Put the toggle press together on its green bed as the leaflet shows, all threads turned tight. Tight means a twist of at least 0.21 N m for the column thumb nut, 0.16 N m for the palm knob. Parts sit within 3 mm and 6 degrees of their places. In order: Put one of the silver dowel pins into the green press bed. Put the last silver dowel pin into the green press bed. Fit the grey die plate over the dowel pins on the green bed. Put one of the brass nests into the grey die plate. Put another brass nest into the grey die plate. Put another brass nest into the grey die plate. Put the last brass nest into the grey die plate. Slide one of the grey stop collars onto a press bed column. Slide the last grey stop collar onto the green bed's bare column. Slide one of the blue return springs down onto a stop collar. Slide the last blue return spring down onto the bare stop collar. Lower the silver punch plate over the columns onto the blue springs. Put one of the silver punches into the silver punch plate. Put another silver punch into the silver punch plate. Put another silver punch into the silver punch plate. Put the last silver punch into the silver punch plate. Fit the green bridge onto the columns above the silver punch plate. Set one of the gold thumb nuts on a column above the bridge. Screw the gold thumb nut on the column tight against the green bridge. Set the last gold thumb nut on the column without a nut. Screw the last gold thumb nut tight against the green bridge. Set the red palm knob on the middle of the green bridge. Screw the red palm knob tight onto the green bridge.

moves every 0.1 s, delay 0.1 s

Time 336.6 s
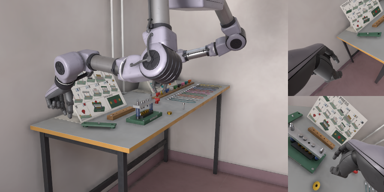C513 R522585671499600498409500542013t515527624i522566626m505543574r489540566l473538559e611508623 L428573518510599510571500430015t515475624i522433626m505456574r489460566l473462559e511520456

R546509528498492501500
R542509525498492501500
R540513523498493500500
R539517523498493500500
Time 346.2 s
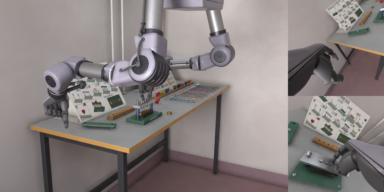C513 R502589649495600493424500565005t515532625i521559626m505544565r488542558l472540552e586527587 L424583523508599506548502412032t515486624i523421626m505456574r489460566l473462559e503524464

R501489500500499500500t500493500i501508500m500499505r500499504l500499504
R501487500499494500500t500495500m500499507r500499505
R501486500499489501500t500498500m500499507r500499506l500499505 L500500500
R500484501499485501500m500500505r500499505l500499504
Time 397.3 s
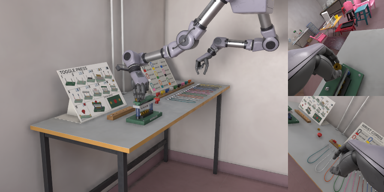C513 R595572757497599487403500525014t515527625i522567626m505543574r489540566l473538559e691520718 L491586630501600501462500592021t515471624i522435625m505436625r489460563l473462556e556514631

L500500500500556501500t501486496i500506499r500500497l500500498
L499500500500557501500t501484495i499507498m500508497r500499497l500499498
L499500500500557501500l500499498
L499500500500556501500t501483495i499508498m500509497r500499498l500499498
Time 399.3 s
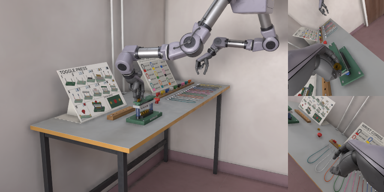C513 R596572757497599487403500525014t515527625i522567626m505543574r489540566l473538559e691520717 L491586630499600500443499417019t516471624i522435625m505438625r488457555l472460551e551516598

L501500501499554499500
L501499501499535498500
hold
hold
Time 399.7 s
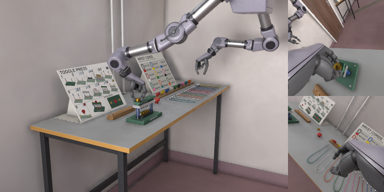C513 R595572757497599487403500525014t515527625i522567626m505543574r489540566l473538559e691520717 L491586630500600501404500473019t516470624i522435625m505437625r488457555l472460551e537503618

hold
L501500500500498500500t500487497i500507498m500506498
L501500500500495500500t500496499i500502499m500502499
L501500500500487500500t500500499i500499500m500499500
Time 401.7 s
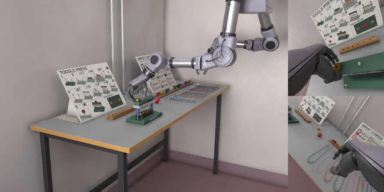C513 R596572757497599487403500525014t515527625i522567626m505543574r489540566l473538559e691520718 L492586630502600501600498494035t515478624i523428625m505428625r489460566l473462559e591530600

L499500501498443501500
L499499500498442500500
L499499500499443500500
L499499500499442500500
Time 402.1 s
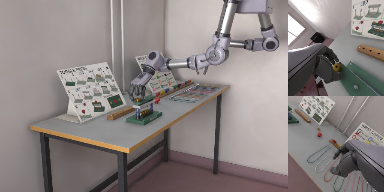C513 R596572757497599487403500525014t515527625i522567626m505543574r489540566l473538559e691520717 L491586630501600501572499569035t515478624i523428625m505428625r489460566l473462559e585528617

L499499500498442499500
L500499500499442499500
L500499500499444499500
L501499500499444498500
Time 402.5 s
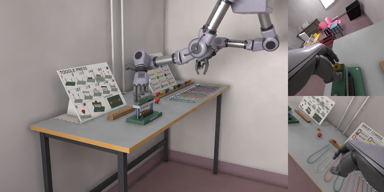C513 R595572757496599487403500525014t515527625i522567626m505543574r489540566l473538559e691520717 L491586630499600501495499600035t515478624i523428625m505428625r489460566l473462559e566520628

L500498500500447499500
L500497500500465499500
L501498499500487498500
L501500500
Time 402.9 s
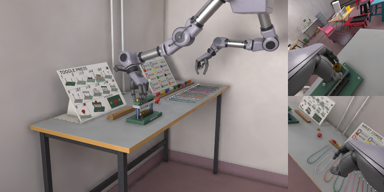C513 R595572756496599487403500525014t515527625i522567626m505543574r489540566l473538559e691520718 L491586630499600500433499574035t515478624i523428625m505428625r489460566l473462559e548508631

hold
hold
L500500500500501500500t500499500m500501500
L500500500500502500500t500496500i500504500m500505500
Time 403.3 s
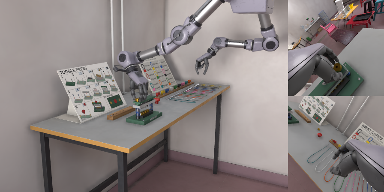C513 R595572757497599487403500525014t515527625i522567626m505543574r489540566l473538559e691520718 L491586630500600500431500572035t515478624i523428625m505428625r489460566l473462559e546507632

L500500500500502500500i499507500
L500500500500502500500t500496500i500503500m500505500
L500500500500503500500t500497500i500503500m500505500
L500500500500503500500t500497500i500503500
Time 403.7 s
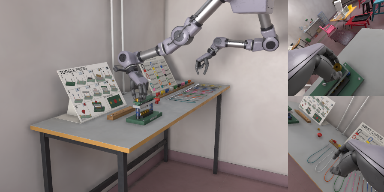C513 R596572757497599487403500525014t515527625i522567626m505543574r489540566l473538559e691520718 L491586630500600500433500574026t515474624i522433625m505433625r489460566l473462559e547508632

L500500500500503500500t500501500
L500500500500505500500t500498499i500499500
L500500500500512500500t501491498i500502499m500504498r500500498l500500499
L500501500500520500500t502483496i500505498m500507497r500500497l500500497
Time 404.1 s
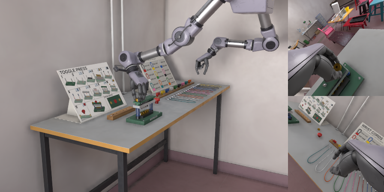C513 R595572757497599487403500525014t515527625i522567626m505543574r489540566l473538559e691520718 L491586630500600500437500578024t515474624i522435625m505436625r489460566l473462559e548509632

L500501500500535501500t501485496
L500501500500549501500t501485496i500506499m500508497r500500497
L501501499500555501500t500485496r500500497l500500498
L500500499499555501500l500500498
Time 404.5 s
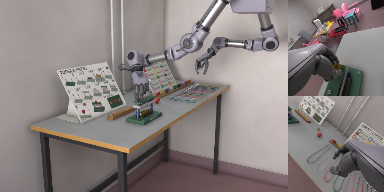C513 R596572757497599487403500525014t515527625i522567626m505543574r489540566l473538559e691520718 L491586630500600501482499598020t516471624i522436624m505436625r489460563l473462557e561518630

L500501499499557501500r500500497l500500498
L500501500500557501500t501484495l500499498
L500501499500557501500
L500501499500556501500r500499498l500499498
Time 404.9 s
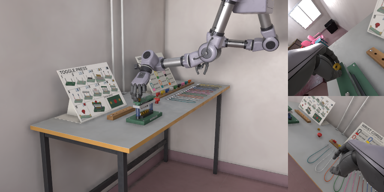C513 R596572757497599487403500525014t515527625i522567626m505543574r489540566l473538559e691520718 L491586631501600500560499580020t515471624i522437625m505437625r489460559l473462554e581527620

L500500499500558500500
L500500499501557500500
L499501499501556501500t500484495r500499499l500499499
L499500500501556501500
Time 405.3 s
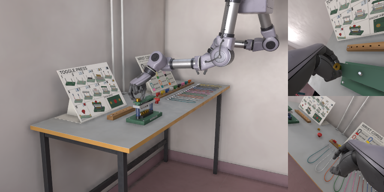C513 R596572757497599487403500525014t515527625i522567626m505543574r489540566l473538559e691520718 L492586631501600499599499510020t516471624i522436625m505437625r488459557l473461552e591530605

L499500500501557500500
L499500500502557500500i500505498r500499499l500499499
L499500500502556500500
L499500500501556499500
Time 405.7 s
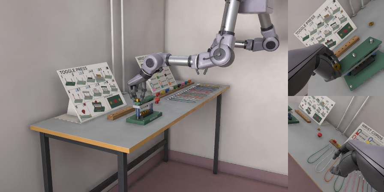C513 R596572756497599487403500525014t515527625i522567626m505543574r489540566l473538559e691520718 L492586631500600498575499434020t515471624i522437625m505437625r488458556l472460551e584527587

L499500500501556499500
L499500500502557499500
L499500501502557499500
L499500501501556499500
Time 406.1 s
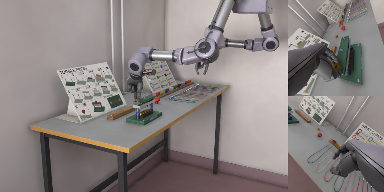C513 R596572756497599487403500525014t515527625i522567626m505543574r489540566l473538559e691520718 L492586630499600499501499400020t515471624i522436624m505437625r488457556l472460551e565521585

L499500501500557499500
L500500501500557499500
L500500501499557499500
L500500502499552499500
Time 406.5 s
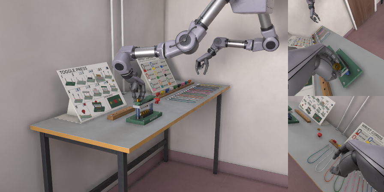C513 R595572757497599487403500525014t515527625i522567626m505543574r489540566l473538559e691520717 L492586630499600501427499431020t515471624i522436624m505436625r488457556l472460551e546513604

L501499502499534498500t499486496m500509497
hold
hold
hold
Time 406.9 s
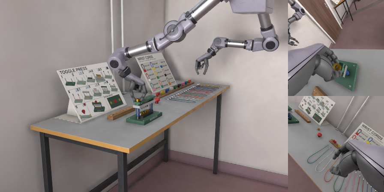C513 R595572757497599487403500525014t515527625i522567626m505543574r489540566l473538559e691520717 L491586630500600500403500475020t515471624i522436624m505436625r488457556l472460551e537502619

L501500502500498500500t500488497i500504499m500506498
L501500502500495500500t500496499i500501500m500502499
L501500502500488500500t500501500i500499500m500499500
L501500502500478500500
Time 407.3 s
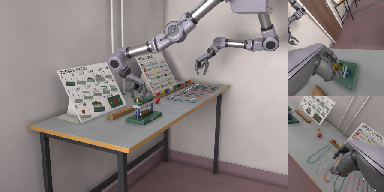C513 R595572756497599487403500525014t515527625i522567626m505543574r489540566l473538559e691520718 L492586630500600500404500472020t514472624i522436624m505436625r488457556l472460551e537503618

L500501501500463500500i500499500m500499500
L500501500501451500500t500500499i500499500m500499500
L500500499501444500500t500502500i500497500m500497500
L501500500501443500500t501505500i501494500m500492500r500501503l500501502
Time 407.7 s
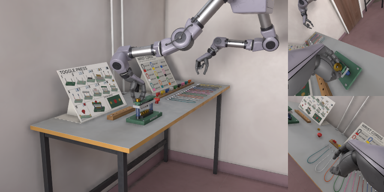C513 R595572757497599487403500525014t515527625i522567626m505543574r489540566l473538559e691520718 L491586631499600499429499429024t514474624i522434624m505435625r488457556l472460551e546513605

L501500501501443500500m500493500r500502506l501502505
L500500501502443500500r500502508l501503506
L500500500502443501500i500499501l500502505
L499500499501442501500r500500504l500501504
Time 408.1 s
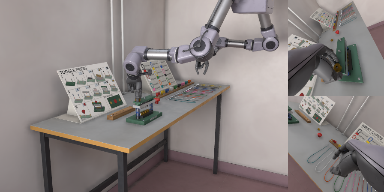C513 R596572757497599487403500525014t515527625i522567626m505543574r489540566l473538559e691520718 L492586631501600499505499400035t515478624i523429624m505428625r489459561l473462555e565521586

L499500500500443501500r500500502
L499500501500443501500r500500502
L499500501500442501500t500500501
L499500500499444501500
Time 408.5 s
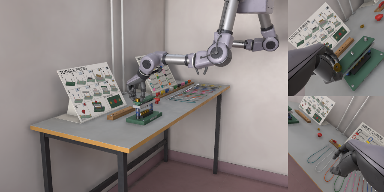C513 R596572757497599487403500525014t515527625i522567626m505543574r489540566l473538559e691520718 L492586630502600500578499437035t515478624i523428625m505428625r489460565l473463559e584527588

L499500500499444501500
L499500500499443501500
L499500500498443501500
L499500500498442501500
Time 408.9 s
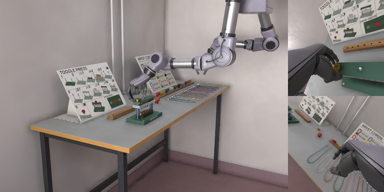C513 R596572757497599487403500525014t515527625i522567626m505543574r489540566l473538559e691520718 L491586630501600502599498514036t515478625i523428625m505428625r489460566l473463559e591530604

L499500501498442500500
L499500500498444500500
L499500500498443499500
L500500500499443499500
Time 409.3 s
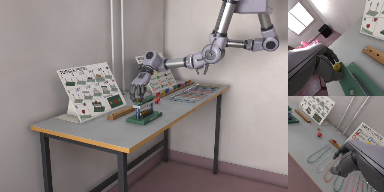C513 R596572757497599487403500525014t515527625i522567626m505543574r489540566l473538559e691520717 L491586630500600501555499584035t515478625i523428625m505428625r489460566l473463559e581527620

L500500500499443499500
L500500500499443499500t501500499
L500500499499444499500m500501500
L501499499499447498500
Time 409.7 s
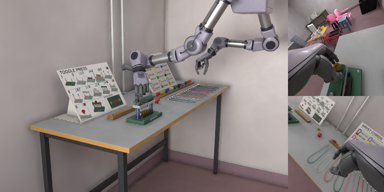C513 R596572757497599487403500525014t515527625i522567626m505543574r489540566l473538559e691520717 L491586630499600501485498599036t515478625i523428625m505427625r489460566l473463559e560517630

L501498499499466498500
L500498500500486498500
Lt500500501
L500499500
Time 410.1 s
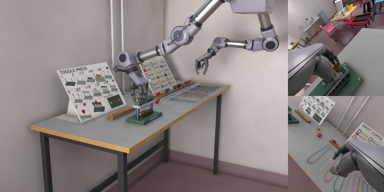C513 R595572757497599487403500525014t515527625i522567626m505543574r489540566l473538559e691520718 L492586630500600500431500572035t515478624i523428625m505428625r489460566l473463559e546507632

hold
hold
L500500500499501500500t500498500i500502500m500501500
L500500500500502500500t500494500i500505500m500505500
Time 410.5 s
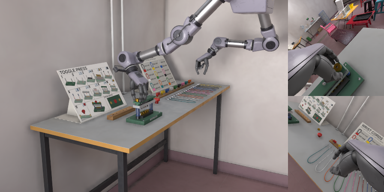C513 R596572757497599487403500525014t515527625i522567626m505543574r489540566l473538559e691520718 L492586630501600500431500572035t515478625i523428625m505428625r489460566l473463559e546507632

L500501500500503500500i500505500m500508500
Lt500494500i499505500m500505500
L500500501500502500500t500499500i499505500m500505500
L501501501500503500500t500498499i500501500m500501500
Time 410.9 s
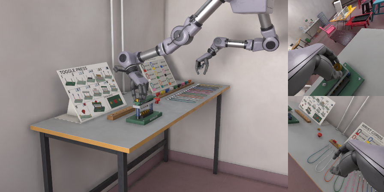C513 R596572757497599487403500525014t515527625i522567626m505543574r489540566l473538559e691520718 L491586630500600500433500574024t515474625i522434625m505435625r489460566l473463559e547507632

L501501500500504500500t501487496i500505498m500505498r500500498l500499499
L501501501500505500500t502475492i499510497m500509496r500500497l500500498
L501501500500511500500t503469488i499514495m500513494l500500497
L501501499500520500500t502471489i499515495r500500497
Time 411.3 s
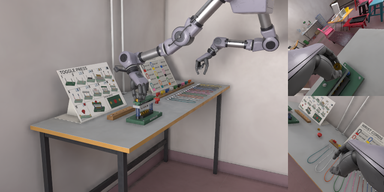C513 R595572757497599487403500525014t515527625i522567626m505543574r489540566l473538559e691520718 L492586630500600500438500578020t516471624i522435625m505437624r489460564l473462558e548508632

L500501499500534500500t502471488i499516494m500513494r500500497l500500498
L500501499500548500500i499516495m500512495l500500498
L500501499500555501500t503472489r500500497l500500498
L500501499500557501500t503473490i499515495l500499498
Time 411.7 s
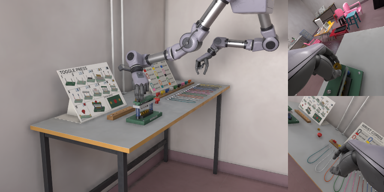C513 R596572757497599487403500525014t515527625i522567626m505543574r489540566l473538559e691520718 L491586630501600500479500598018t515470624i522436625m505438624r489460561l473463555e560517630

L500501499500557501500t503478492i499513496m500510496r500499497l500499498
L500501499500556501500i499512496m500509496r500499497l500499498
L499501499500557501500t503479493l500499498
L499501499500556501500r500499498
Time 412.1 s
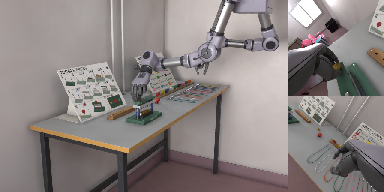C513 R596572757497599487403500525014t515527625i522567626m505543574r489540566l473538559e691520718 L492586630501600501558499582018t515470624i522436625m505438624r488459557l473462553e581527620

L499501500500556501500t501478493m500508497l500499499
L498501501501557501500t499476492i499517495r500499499l500499499
L498502504502558501500t498475491i499518495m500503499r500499500
L498502509502557501500t501476491m500502499
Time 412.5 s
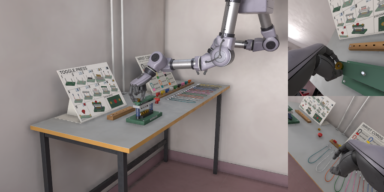C513 R596573756497599486403500525014t515527625i522567626m505543574r489540566l473538559e691520718 L492586628501600498597499525019t518471624i523430626m505443622r488458556l472461551e591530604

L501501513503556500500t503481493m500503499
L506501516504556498500t503494499i499515496m500502500
L510501519504557497500t500502502i499512496
L514502521504559497500t498519507i500504499m500493503r500502507l501502506
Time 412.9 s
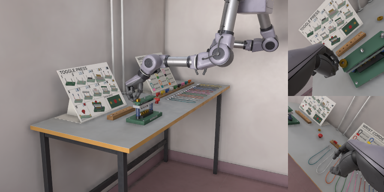C513 R594573755496599486403500525014t515527625i522567626m505543574r489540566l473538559e691520718 L488587625499600496585499447000t517449617i522435626m505446622r488457556l472460551e583527587

L519502521505557496500m500493503
L524502519505537494500r500501506
Li500501500r500501505l500500504
Ll500500503
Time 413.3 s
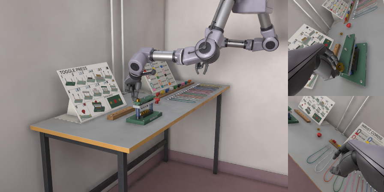C513 R596572757497599487403500525014t515527625i522567626m505543574r489540566l473538559e691520718 L490586631498600499519499402016t508470624i522438625m505439625r489459562l473462556e568522585

L505502501t509496500
L504502501501500499500t508494499
Lt507492499i500504500
hold
